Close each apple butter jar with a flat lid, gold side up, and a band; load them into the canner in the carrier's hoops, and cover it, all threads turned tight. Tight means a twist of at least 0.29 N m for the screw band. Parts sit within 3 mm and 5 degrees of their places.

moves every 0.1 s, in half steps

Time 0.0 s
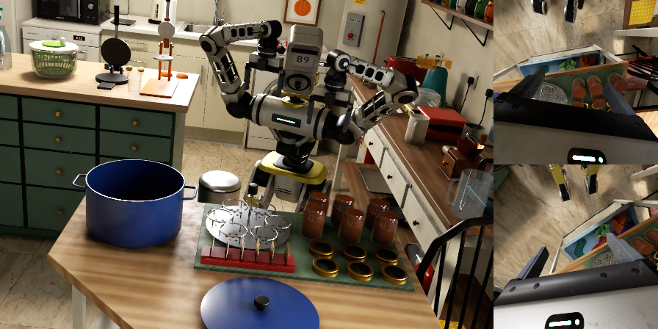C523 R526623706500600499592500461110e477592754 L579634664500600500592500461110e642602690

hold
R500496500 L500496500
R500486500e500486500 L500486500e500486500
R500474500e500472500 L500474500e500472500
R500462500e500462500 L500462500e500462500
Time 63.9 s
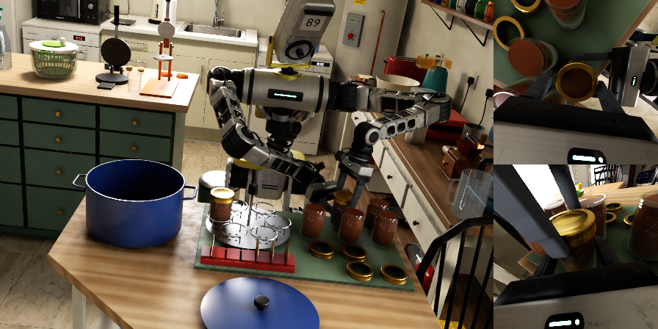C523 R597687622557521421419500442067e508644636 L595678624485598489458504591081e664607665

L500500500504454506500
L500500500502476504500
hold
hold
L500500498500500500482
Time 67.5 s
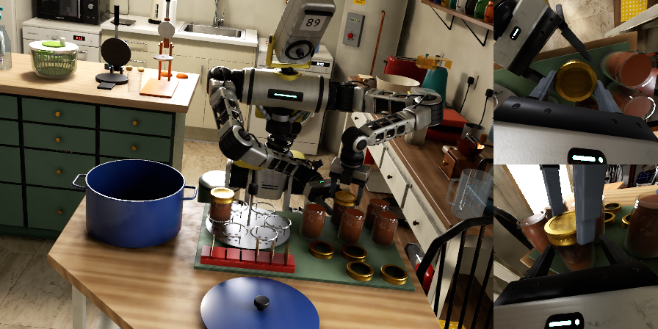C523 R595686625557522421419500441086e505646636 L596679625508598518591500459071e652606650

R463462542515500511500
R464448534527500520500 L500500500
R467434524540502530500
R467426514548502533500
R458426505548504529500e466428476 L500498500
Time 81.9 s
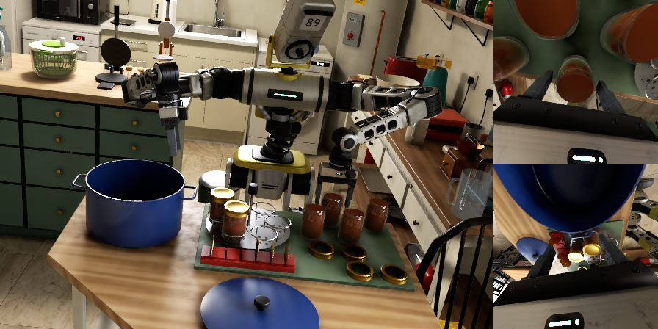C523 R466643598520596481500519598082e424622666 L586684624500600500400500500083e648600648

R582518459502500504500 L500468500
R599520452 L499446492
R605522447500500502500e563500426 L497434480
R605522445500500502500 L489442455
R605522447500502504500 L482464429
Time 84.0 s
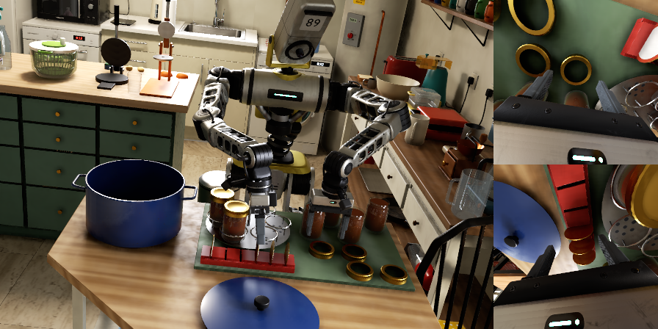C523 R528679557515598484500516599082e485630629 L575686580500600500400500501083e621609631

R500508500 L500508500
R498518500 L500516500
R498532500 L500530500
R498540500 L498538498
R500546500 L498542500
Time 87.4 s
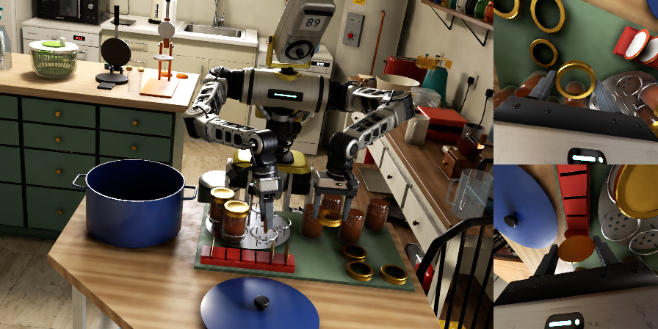C523 R534671563519595476482528594064e476630630 L576672580500600500401500489072e623601633

R570488564454434501500 L533476520500428500500
R576482569446430505500 L544486523502408500500
R581480575440430510500e465508512 L548492527502398500500
R579480579437432512500 L548494527500396500500
R577478581435436516500 L546494527500398500500
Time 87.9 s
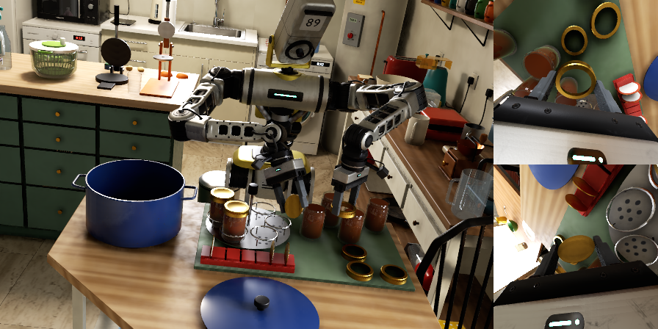C523 R553667581537577448433561543064e465634634 L587668586500600500439500421072e633595639

R574482586431442522500 L544494523500404500500
R572482588428446527500 L535496518502424500500
R570482590426452529500 L523498515502448500500e515486515
R566480590424458533500 L512498507500472500500
R564478594424464535500
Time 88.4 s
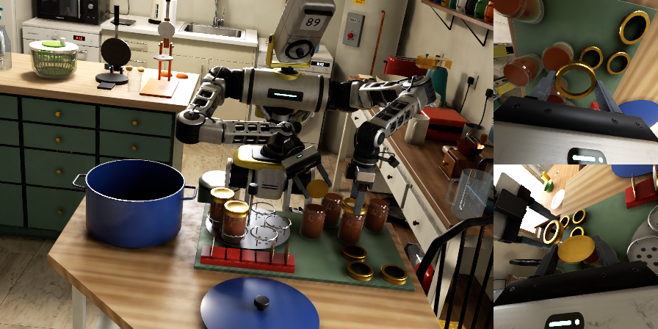C523 R572662605551546428416543468064e473635632 L595667591500600500495500400072e639592644

R562484588428470533500
R557494577438478528500
R547514553457486519500
R540532530477494511500
R525538510490498505500
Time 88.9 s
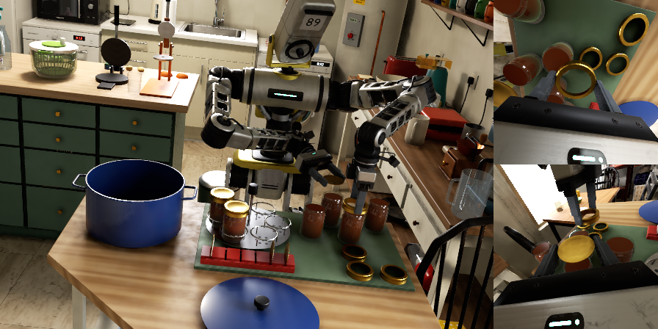C523 R586663622557522421419502442064e493636631 L595667591500600500495500400072e639592644

R512530503
R502518500
hold
hold
hold
R502506500
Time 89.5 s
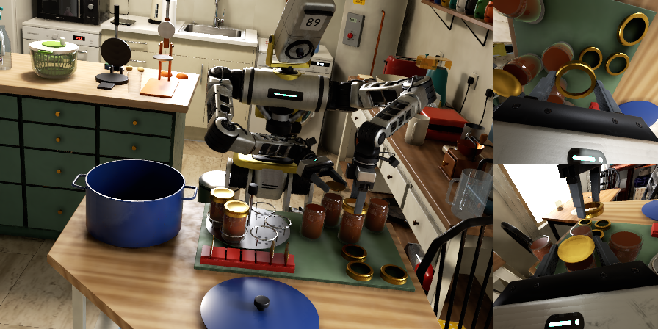C523 R587667623557521421419501442064e495639631 L595667591500600500495500400072e639592644

R502514500
R502522502
R502526502
R502526500
R500522500
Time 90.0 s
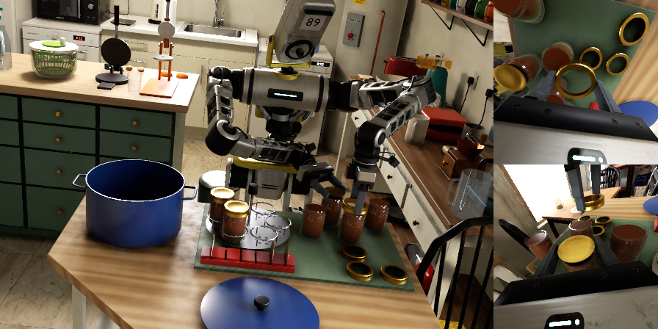C523 R588673623557521421419501442064e496642633 L595667591500600500495500400072e639592644

R500516500
R500514500
hold
hold
R500502502500500502517
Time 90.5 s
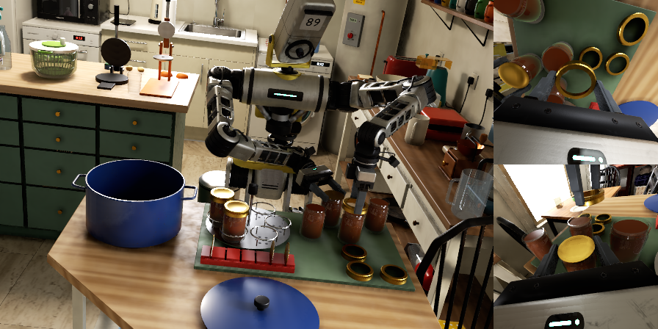C523 R588675623557521421419501442064e496643633 L595667591500600500495500400072e639592644

hold
hold
hold
L500500502
R500504498 L498500506
R500510498 L497500514
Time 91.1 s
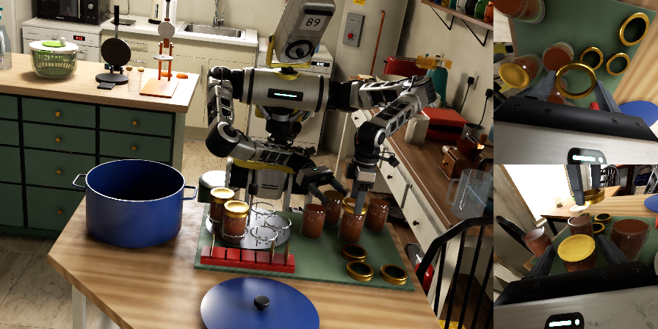C523 R588676623557521421419500442081e496643633 L595667591500600500495500400072e640592644

R500522500 L490500537
R500534500 L484500561
R500542500 L479498583
R500540500 L476498596
R500532500 L474498600
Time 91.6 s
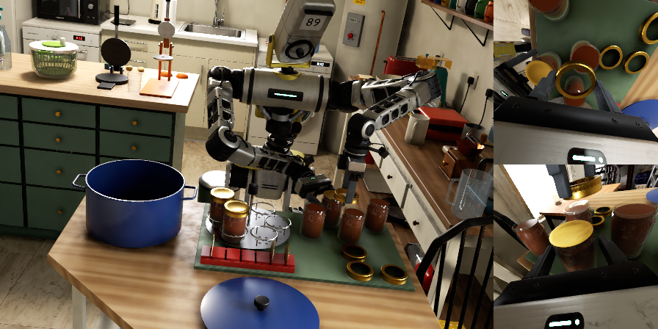C523 R588684622557521421419500442081e497648635 L591666608500600499495499400072e645588650

R500520498 L476500592e511480523
R500512500 L480500571
L487500547
L496500524
hold
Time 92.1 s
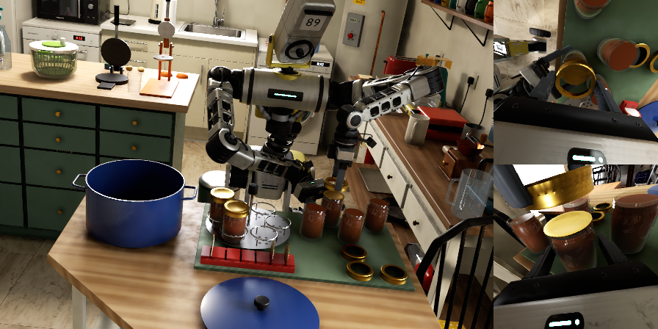C523 R588687622557521421419500442081e497649636 L587666625500600500495500400072e647585654

L500500500
hold
hold
hold
L500506500
L500512500
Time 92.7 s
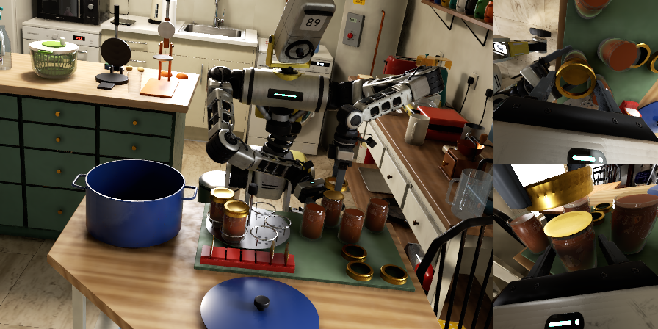C523 R588687622557521421419500442081e497649636 L587667625500600500495500400072e647585654

L500522500
L500530500
L500530500
L500526500
L500522500
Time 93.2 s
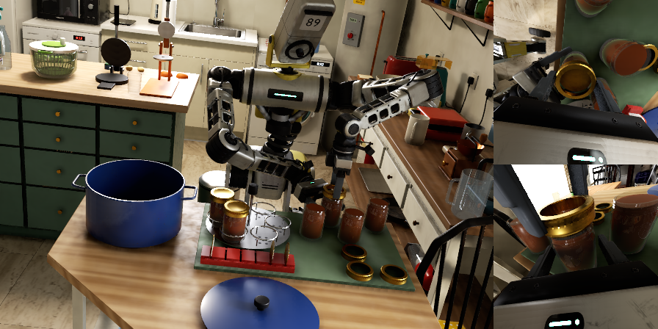C523 R588687622557521421419500442081e497649636 L586673625500600500495500400072e646588652

L500520500
L500514500
L500508500e502512496
hold
L502506500
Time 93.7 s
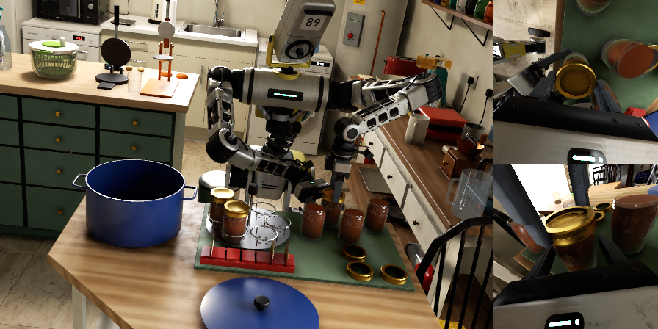C523 R588687622557521421419500442081e497649636 L586676625500600500495500400072e646590650

hold
hold
R502500500500500500479 L502506500500516500500
L502506498500536500500
L500506498500564500500e508522498
L500506498500588500500
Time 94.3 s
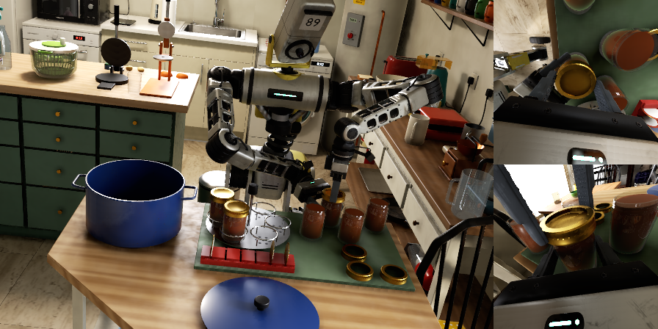C523 R588687622557521421419500442067e497649636 L586676625500600500471500404072e647592650

R502500500500498500493 L500506498500604500500
L500506498500610500500
L500506498500612500500
L500506498500614500500
L498506498500614500500
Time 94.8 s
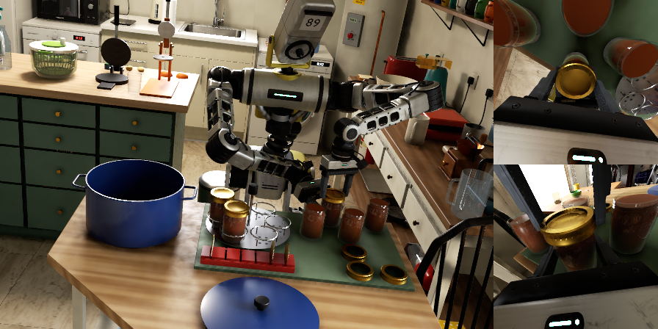C523 R588687622557521421419500442067e497649636 L586676625500600500404500472072e649596650

L498506498500614500500e500506496
L498506500500614500500
L498506500498614500500
L498506500498614500500
L498506500500614500500e500504498
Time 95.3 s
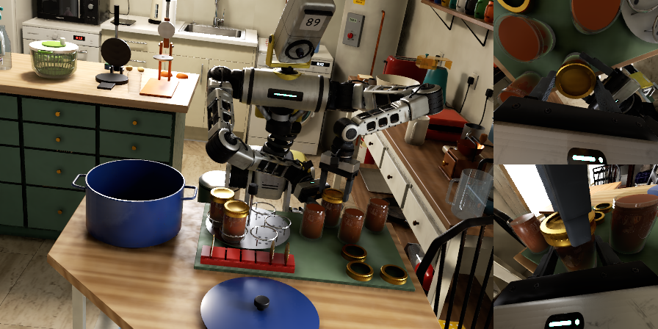C523 R588687622557521421419500442067e497649636 L586677625500600500426500567072e650599650

L498506500500614500500
L498506500500614500500
L500506502500614500500e502506500
L500506502500614500500
L500506502500616500500
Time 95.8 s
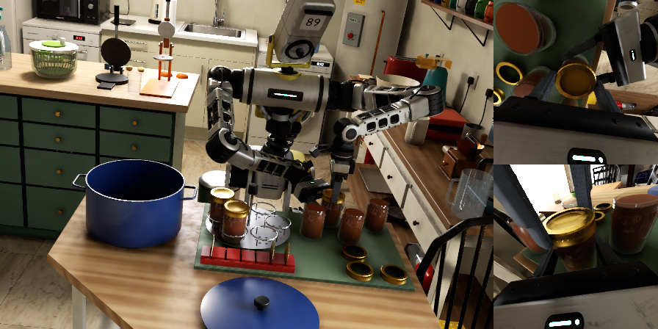C523 R588687622557521421419500441067e497649636 L586677625500600500520500598072e650600650

L500506502500614500500e502506500
L500506502500614500500
R500500500500500500500 L500506502500614500500
L502506502500614500500e504506502
L502506502500614500500
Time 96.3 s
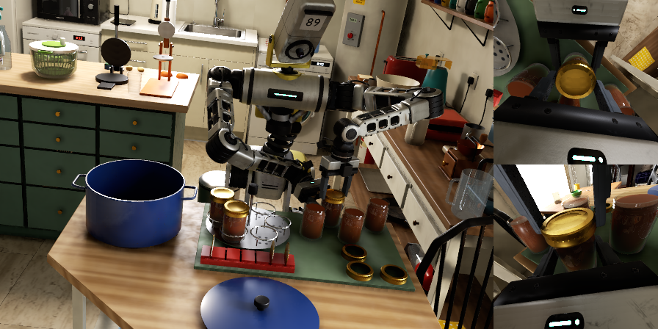C523 R588687622557521421419500441067e497649636 L586677625500600500594500533072e651601650

L502506502500614500500
L502506500500614500500e500502500
L502506500500610500500
L502506500500600500500
L502506500500578500500
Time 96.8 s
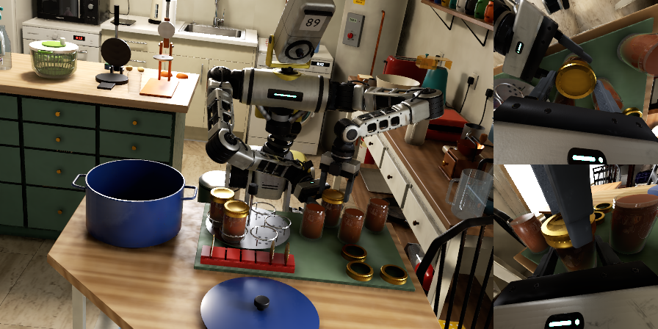C523 R588687622557521421419500441067e497649636 L586677625500600500580500440072e651602650

L502504500500552500500
L502504500500526500500
L502504500500510500500
hold
hold
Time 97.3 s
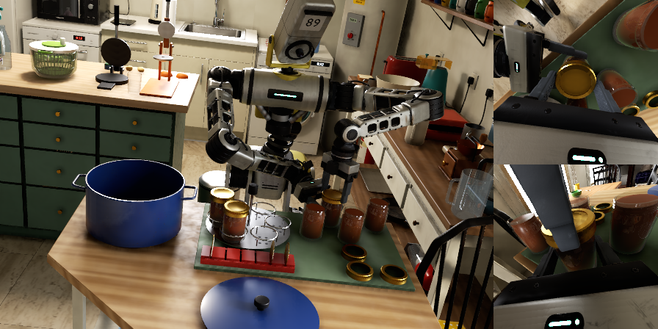C523 R588687622557521421419500441067e497649636 L586677625499600500563500422072e651603650

L502504500500498500510
L502504500500494500509
L502504500500478500500
L500500500500458500500
L500500500500432500500e496492498
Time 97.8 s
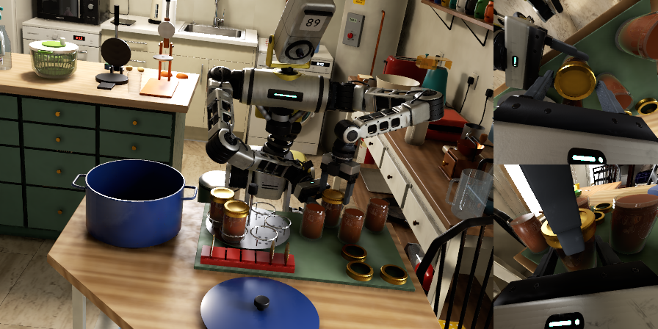C523 R588687622557521421419500441067e497649636 L587678625500600500575500433081e652603650

L500500500500410500500
L498500500500398500500
L498500500500394500500e496494498
L500500500500392500500
L500498500500392500500
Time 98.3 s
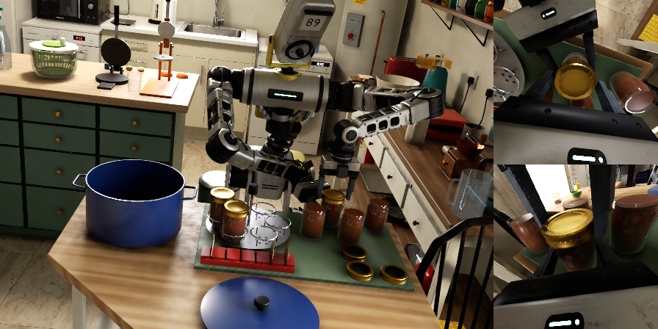C523 R588687622557521421419500441067e497649636 L586678625500600500598500518081e651601650

L500500500500392500500e500496500
L498500500500392502500
L498500500500392502500e496490500
L500500500500392500500
L500500498500392500500
